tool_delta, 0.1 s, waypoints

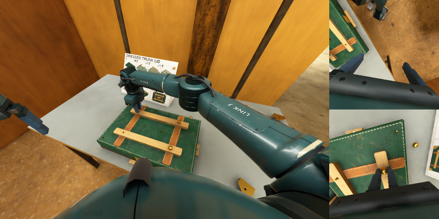R -149 437 439, 1 100 0, 34 -1 94, 18. L -375 243 138, 0 100 1, -87 0 -49, 110. Base. Head -10 45. Camera 547, 0 71 71, 100 0 0

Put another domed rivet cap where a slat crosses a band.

R500500505500500500482 L500500500 B500500500 E503495
